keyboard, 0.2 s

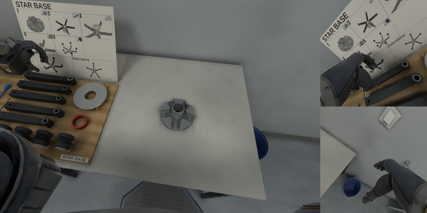R 489 257 289, 0 100 0, 16 0 99, 96, tips 15 -12 123, 21 106 124, 4 106 125, -13 107 122, -28 104 102. L -498 461 493, 1 100 0, -15 0 -99, 38, tips 15 -20 125, 24 -73 126, 6 -73 125, -10 -41 66, -21 -39 60. Base. Head 9 58. Camera 571, 0 85 53, 100 0 0

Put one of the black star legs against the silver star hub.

L> a11 f25 w2
